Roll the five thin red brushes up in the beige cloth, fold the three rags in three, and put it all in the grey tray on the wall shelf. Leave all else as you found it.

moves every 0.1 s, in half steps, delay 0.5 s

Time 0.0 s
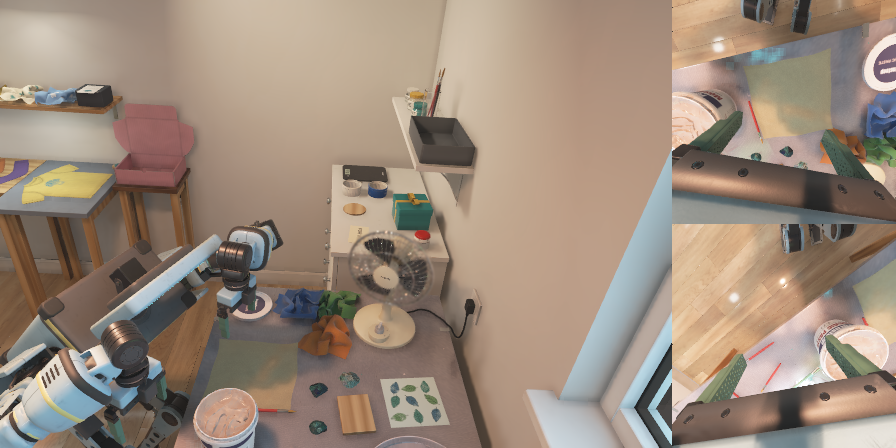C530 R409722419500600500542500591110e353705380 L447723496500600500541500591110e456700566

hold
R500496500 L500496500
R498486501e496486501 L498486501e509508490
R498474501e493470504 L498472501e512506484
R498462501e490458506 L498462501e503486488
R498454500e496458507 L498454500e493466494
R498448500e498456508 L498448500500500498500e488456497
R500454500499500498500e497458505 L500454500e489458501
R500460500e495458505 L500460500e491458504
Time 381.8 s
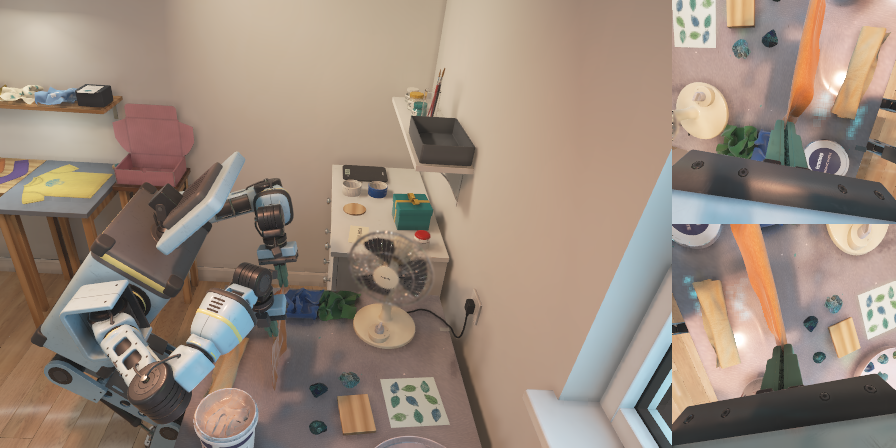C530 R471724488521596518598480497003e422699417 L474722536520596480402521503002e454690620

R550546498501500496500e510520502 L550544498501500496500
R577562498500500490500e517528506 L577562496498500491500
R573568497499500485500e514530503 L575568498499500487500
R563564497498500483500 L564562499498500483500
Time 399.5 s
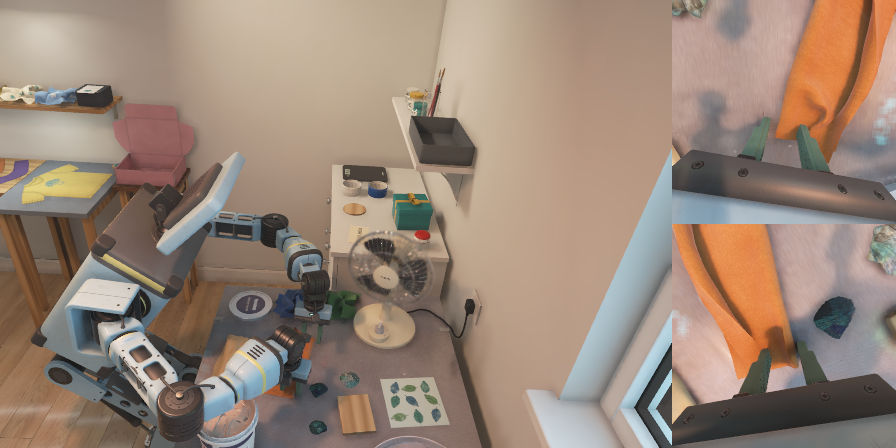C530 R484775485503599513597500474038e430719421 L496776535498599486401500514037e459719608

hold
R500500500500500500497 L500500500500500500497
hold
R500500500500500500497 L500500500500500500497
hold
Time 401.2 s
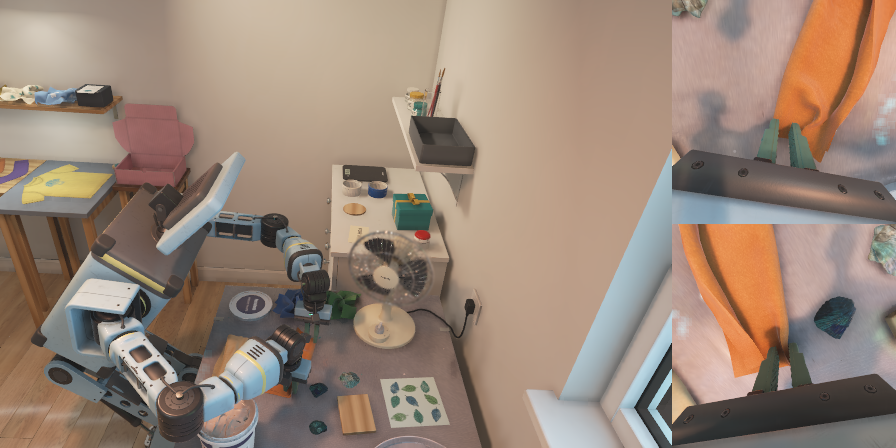C530 R484775485503599513597500474013e430719421 L496776535498599486401500514013e459719608

R500502500500500500497 L500500500500500500497
hold
hold
hold
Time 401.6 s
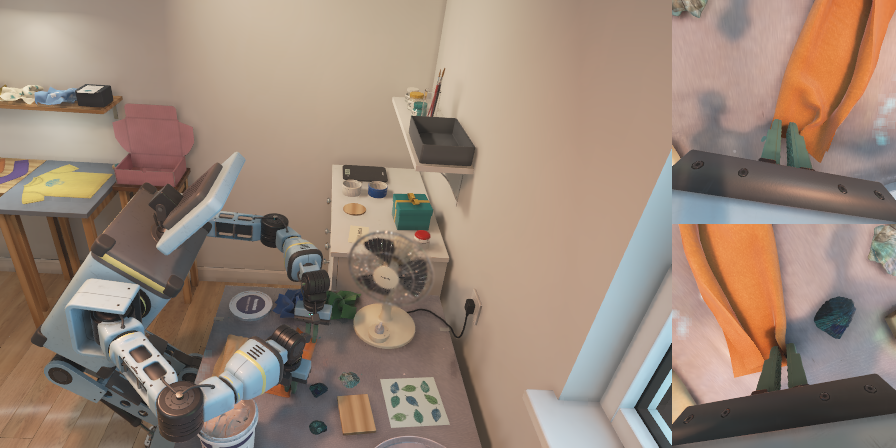C530 R484775485503599513597500474004e430719421 L496776535498599486401500514003e459719608

R500500500
R500500500500500500508
hold
hold
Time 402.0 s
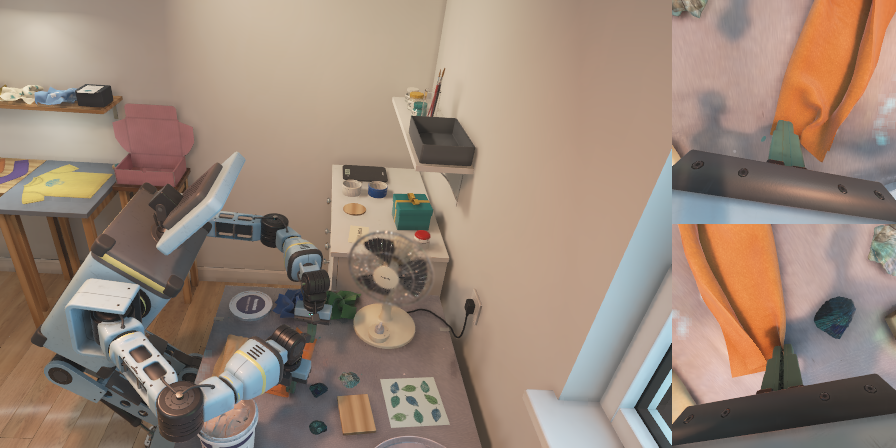C530 R484775485503599513597500474002e430719421 L496776535498599486401500514000e459719608

hold
hold
L502490500503500503500
L502484500505500505500
L500486498503500505500
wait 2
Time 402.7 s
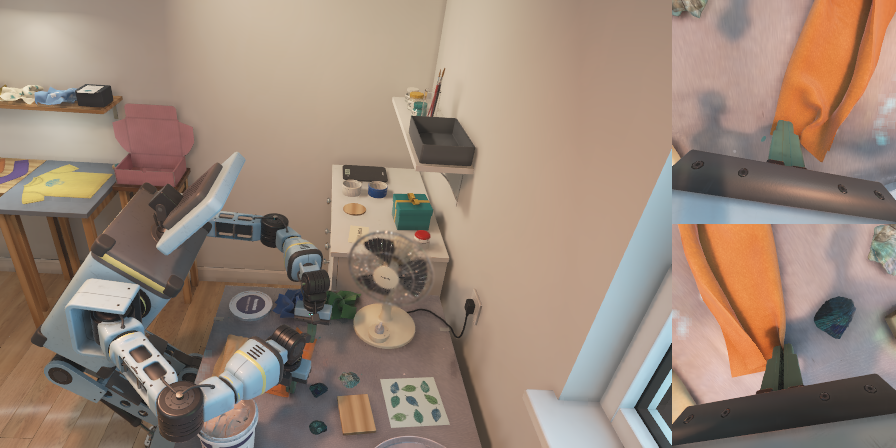C530 R484775485503599513597500474003e430719421 L496776535498599486401500514000e459719608

hold
L506498501507500506540
L510496500513500514500
hold
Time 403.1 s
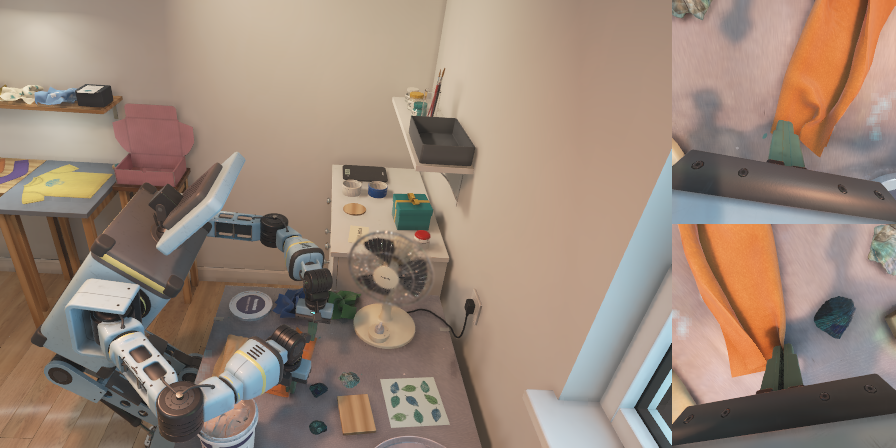C530 R484775485503599513597500474003e430719421 L496773535495599488401496514000e459718606

hold
L500500502502500500500
hold
hold
hold
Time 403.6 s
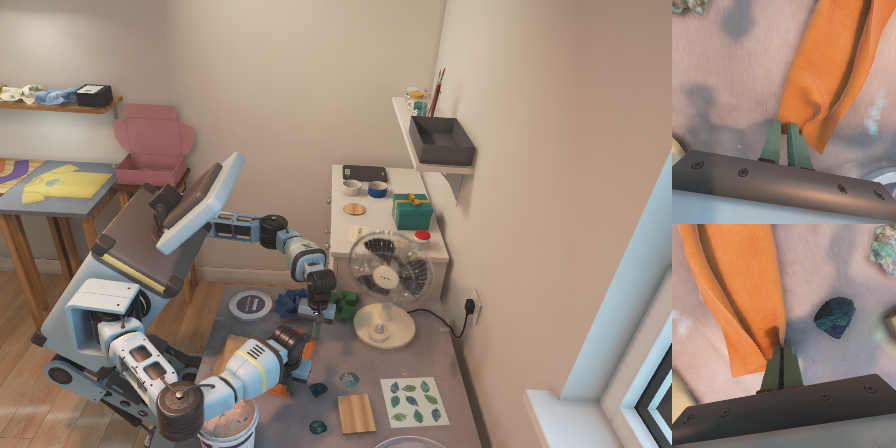C530 R484775485503599513597500474003e430719421 L498773534489599494401490513025e458717599

hold
L501508496
L501514494
L500518492
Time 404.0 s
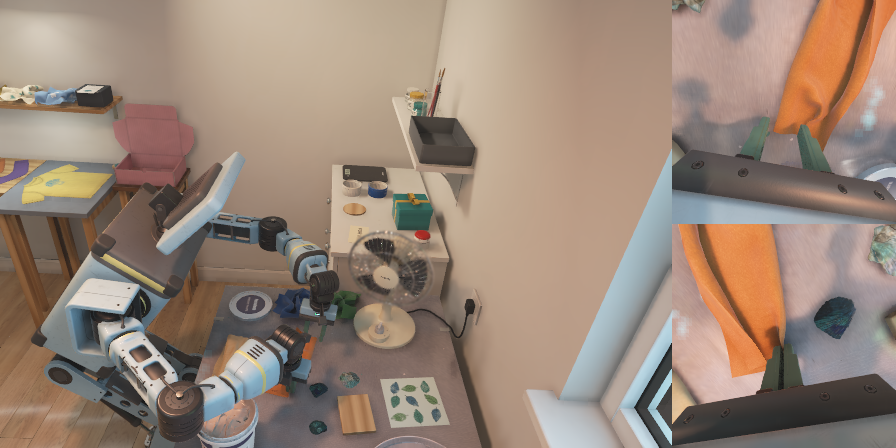C530 R484775485503599513597500474003e430719421 L498773535488599495401489513040e458717599

L502518492
hold
L500504498
hold
hold
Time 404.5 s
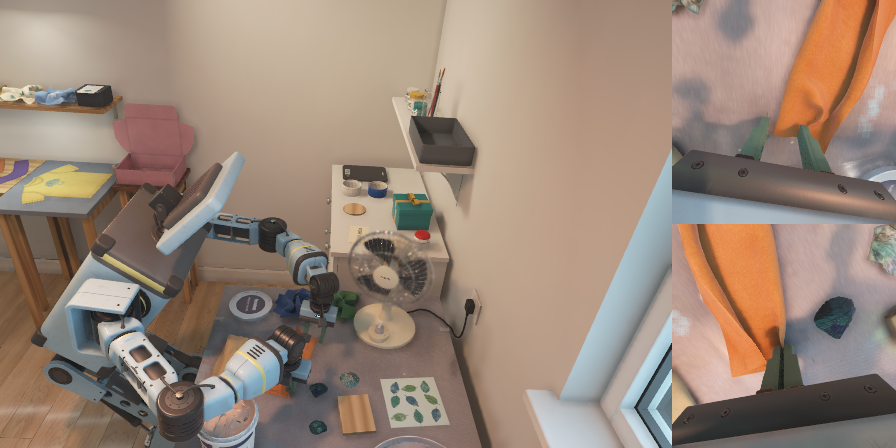C530 R484775485503599513597500474003e430719421 L498775534488599495401489513040e458718598

L500504498498502500497
hold
L498504500500500502497
hold
L498504500500500500497
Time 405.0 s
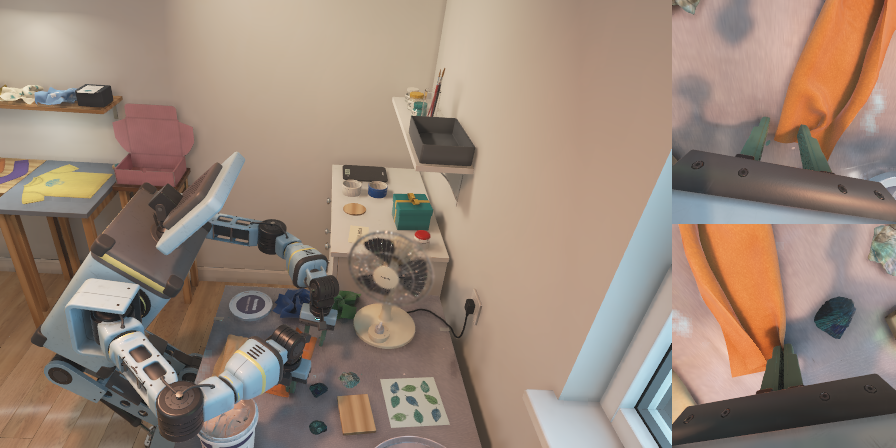C530 R484775485503599513597500474003e430719421 L498776533489599495401489513040e458719597

hold
L500504500500500502497
L500504500500500502500
L500502500500500500497
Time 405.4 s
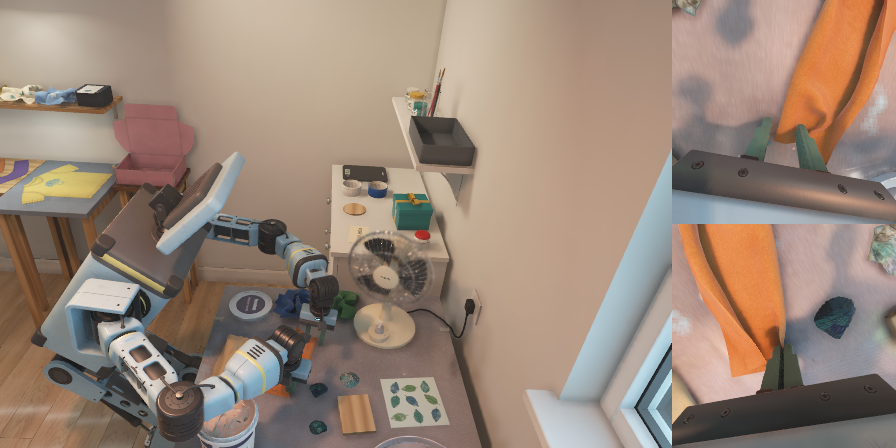C530 R484775485503599513597500474003e430719421 L498776533489599495401489513034e458719597

hold
L498502500500500500497
hold
L500502500500500502497
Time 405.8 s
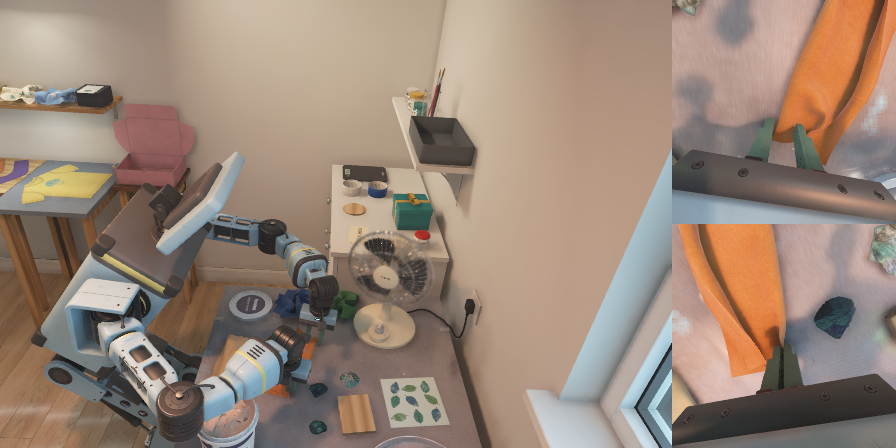C530 R484775485503599513597500474003e430719421 L498776533489599495401489513028e458719597

hold
L500502500500500500497
hold
L500502500500500500497
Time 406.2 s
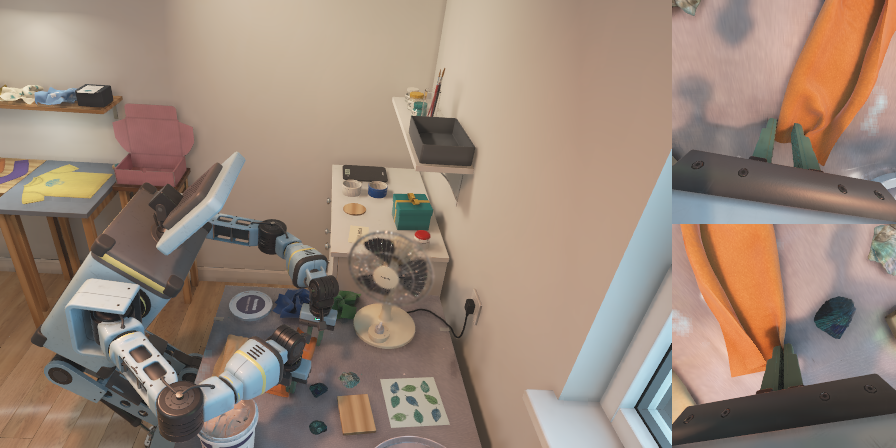C530 R484775485503599513597500474003e430719421 L498776533489599495401490513022e458719597

hold
L500502500500500500497
hold
L500502500500500500497
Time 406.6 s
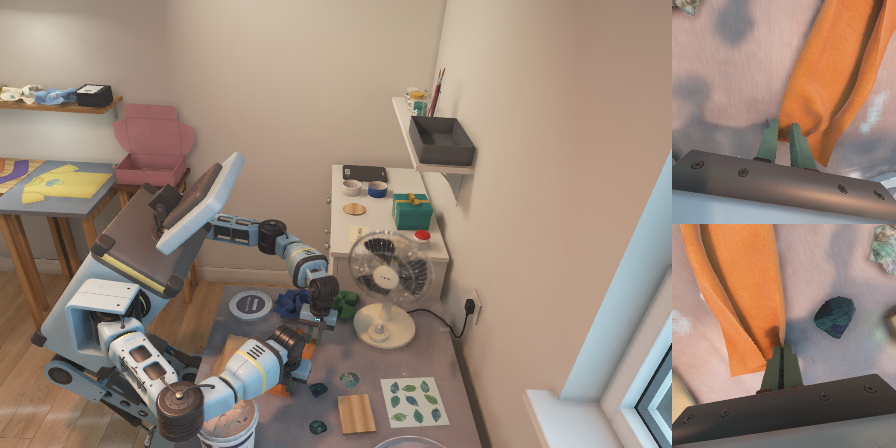C530 R484775485503599513597500474003e430719421 L498776533489599494401490513016e458719597

hold
L500502500500500500497
hold
hold
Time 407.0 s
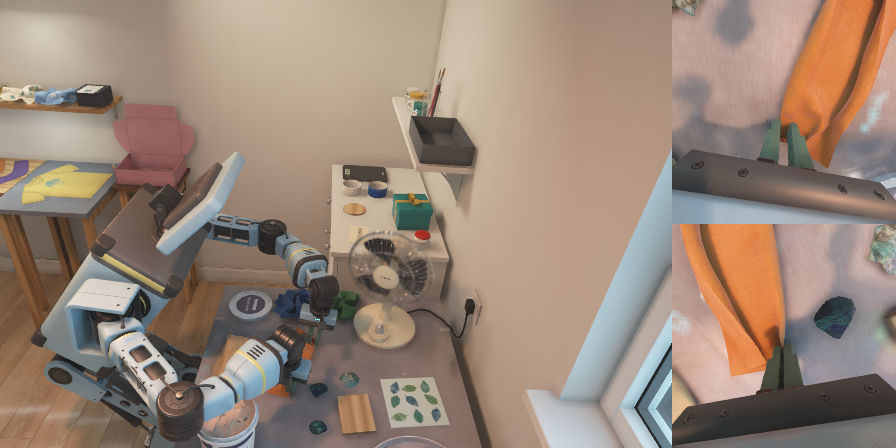C530 R484775485503599513597500474003e430719421 L498776533489599494401489513011e458719597

hold
hold
L502502500500500500496
hold
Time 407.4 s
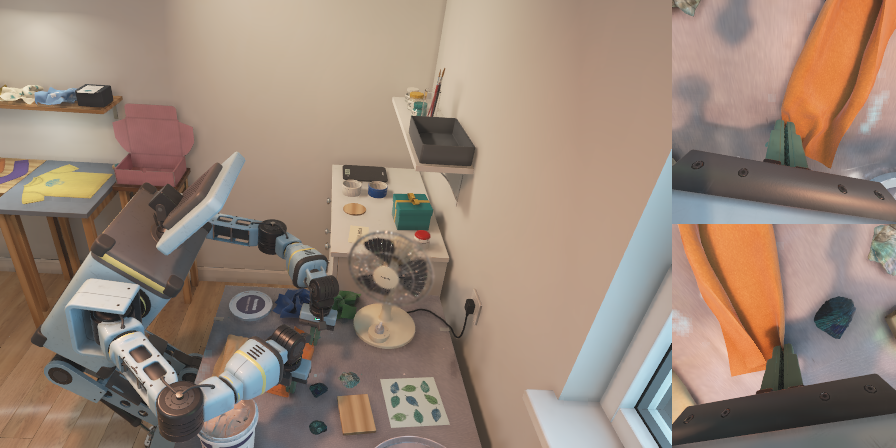C530 R484775485503599513597500474003e430719421 L498776533489599494401489513002e458719597

hold
R500490502500498500504e499488498 L498492501497500497504
R499480504502496500500 L495480503491500494500
R499472506502496499500 L493470504490500491500
R499470506502494499500 L490468508490500491500
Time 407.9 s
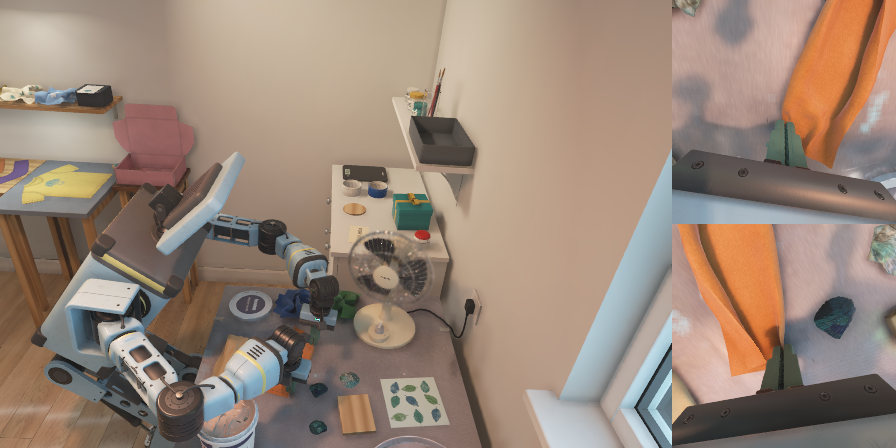C530 R484775485503599513597500474003e430719421 L498776533488599494401489513002e458719597

R498468510502490499500 L485464511491498494500
R497466514502488500500 L481462518493498496500
R497464520502486500500 L478462521495498497500
R498464524502486500500 L475464527495496497500
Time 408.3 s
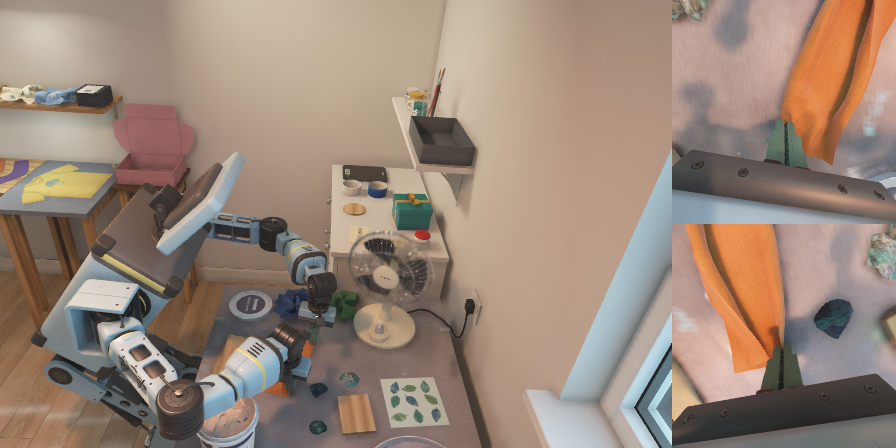C530 R484771486503599514597500476002e430717421 L497773533492599490401494514002e459718603

R500466527502488500500 L478466532496494499500
R501468531502490500500 L481468534500492500500
R502472535500490500500 L483470537500492500500
R501474539500492500500 L484474539500492500500
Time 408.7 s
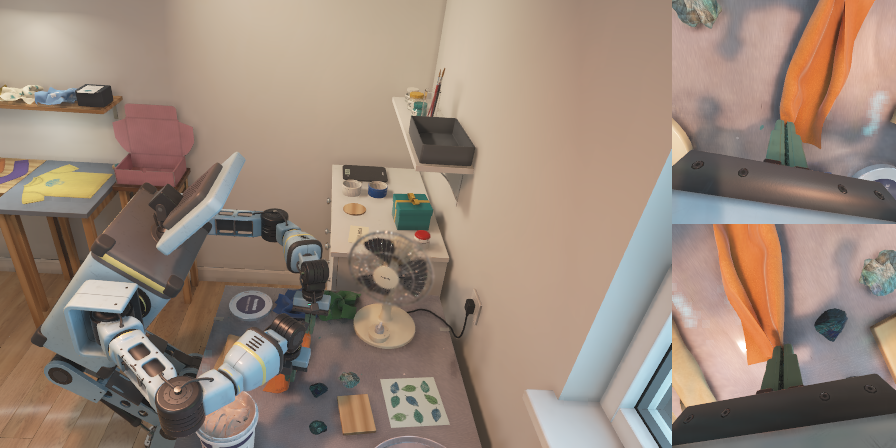C530 R483764489503599516599500484002e431715422 L493765537497599484401499513002e458715613

R504476542500494500500 L487476544500492502500
R504480540500494500500 L490480541e488482540
R504490526 L496490526502498500500e492484525
Le499498506
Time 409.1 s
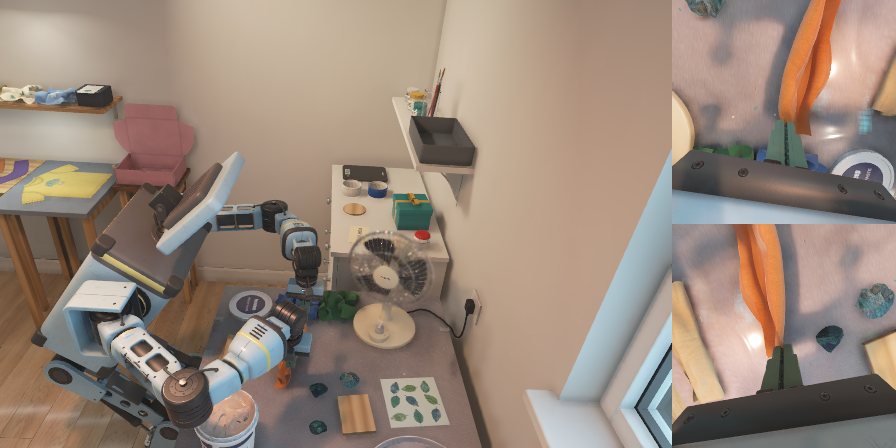C530 R483757495501598517600500493002e434712426 L489758544499598483400500508002e457711623

Re500494500
L500498498
hold
hold
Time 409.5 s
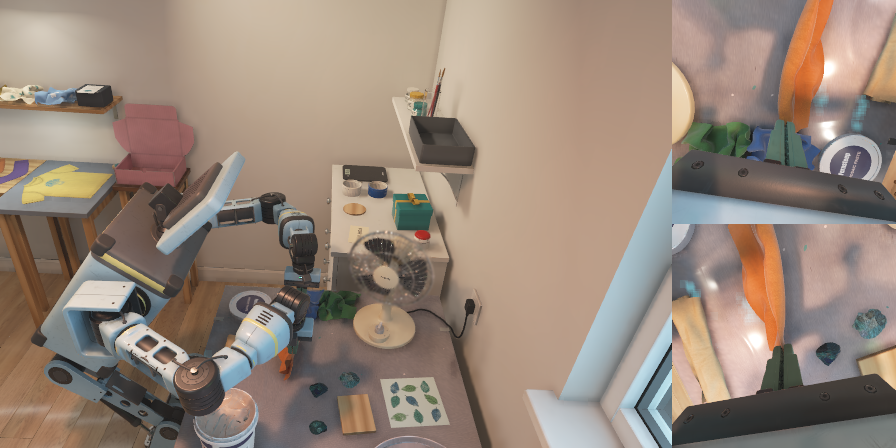C530 R484753503500599517600500497002e439710432 L487754552499598482400500504002e455708630

hold
R508490500 L510490500
R519480498500500498500 L520480501499500498500
R527476500500500492500 L525476500498500491500
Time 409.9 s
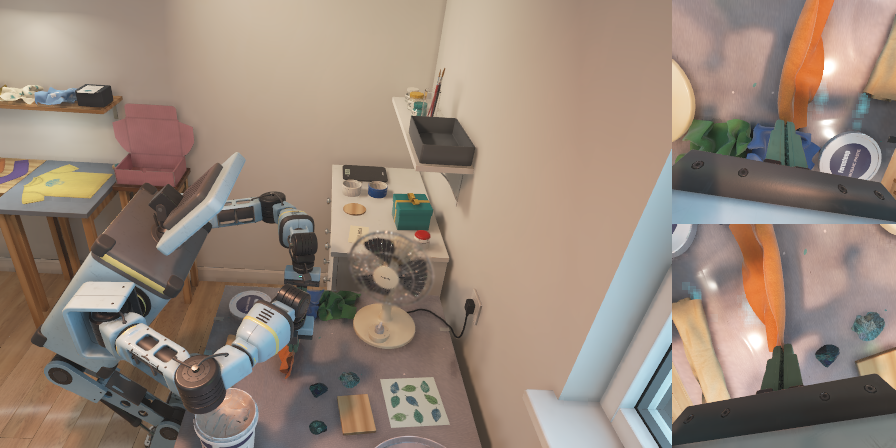C530 R484753503500598517600500497002e438709431 L486754552499599483400500504002e455709630

R527480498499500485500 L525482500499498487500
R516488500499500489500 L516488500500498490500
R504496499499500496500
R500500500
hold
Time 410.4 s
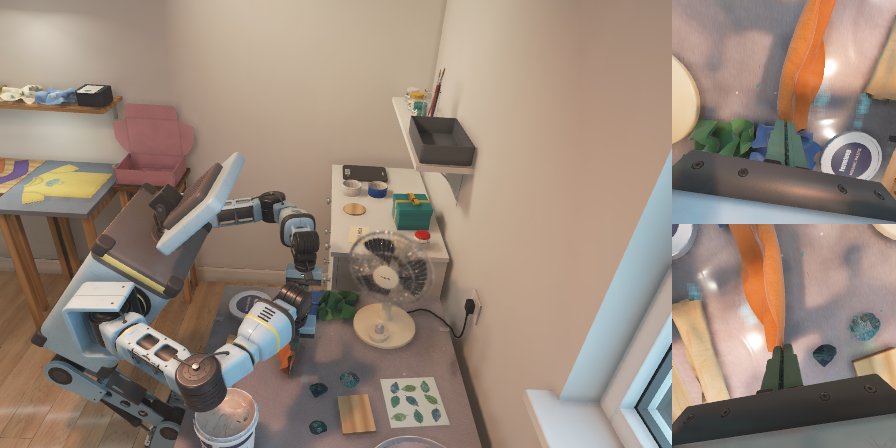C530 R486750503501598518600499497002e439708433 L489751552500598482400501504002e455707629

hold
hold
hold
hold
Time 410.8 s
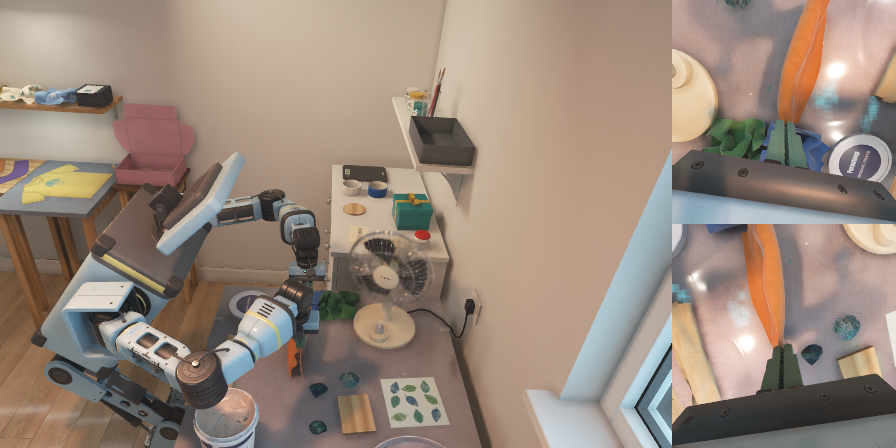C530 R489748503507598517600493497002e439707433 L492749552506598483400507503002e455706629

hold
hold
hold
hold
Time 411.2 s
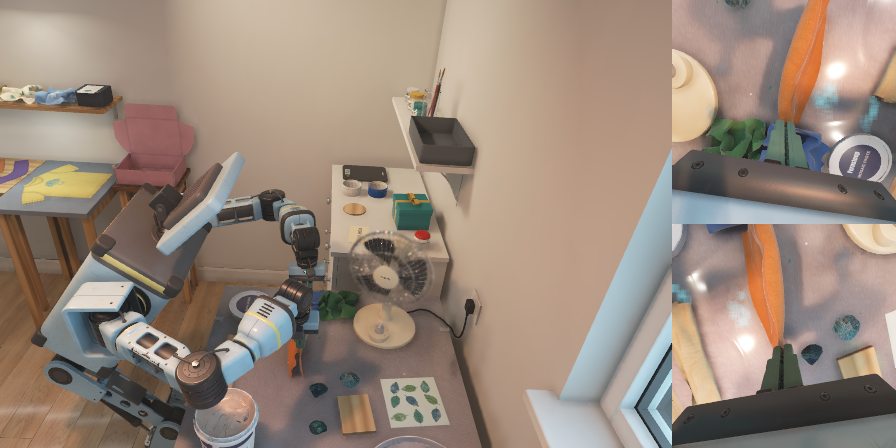C530 R489748503507598517600493497002e439707433 L492749552506598483400507503002e455706629

hold
hold
hold
hold
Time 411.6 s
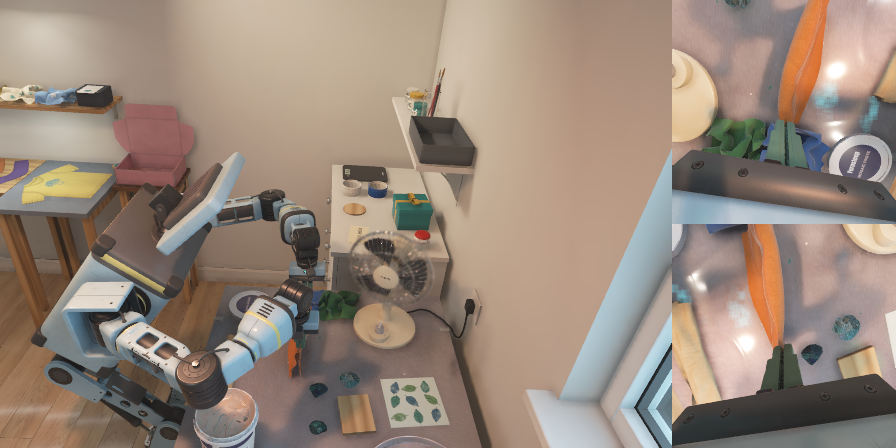C530 R489748503507598517600493497002e439707433 L492749552506598483400507503002e455706629

hold
hold
hold
hold
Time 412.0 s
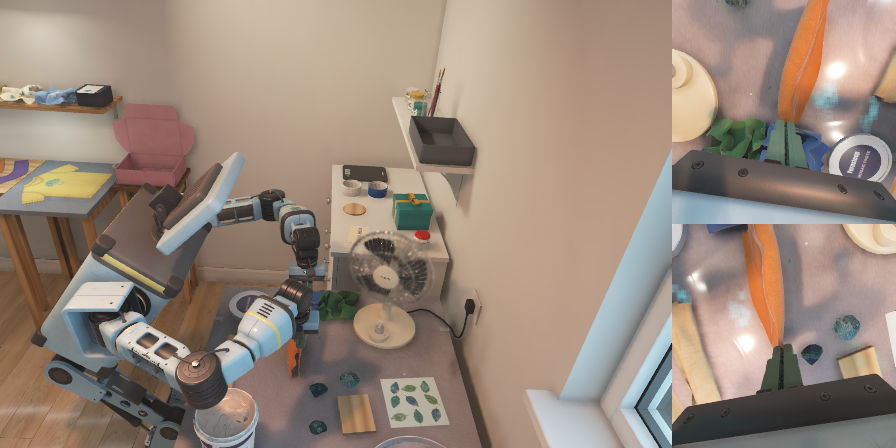C530 R489748503507598517600493497002e439707433 L492749552506598483400507503002e455706629

hold
hold
hold
R498500500500500498500 L498500500500500498500
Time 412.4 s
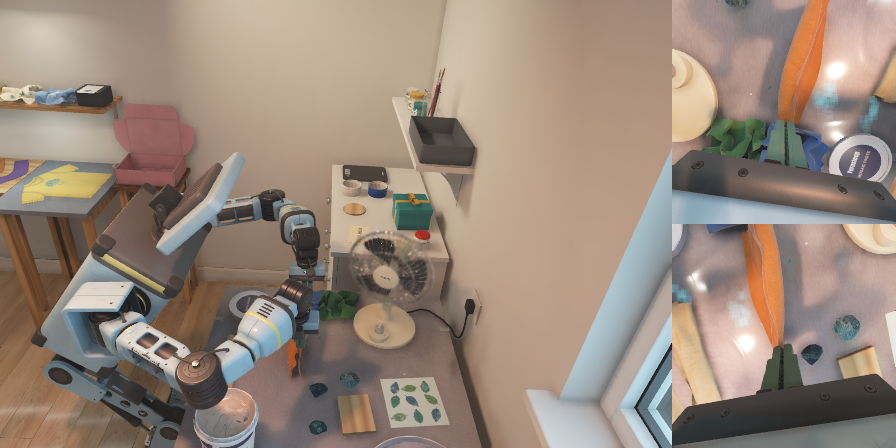C530 R489748503507598517600493497002e439707433 L492749552506598483400507503002e455706629

R490506500499500487500 L489504501499500487500
R477510501499500477500 L477510501499500477500
R465514502498500473500 L467516502498500473500
R460518503500500475500 L460518503498500475500
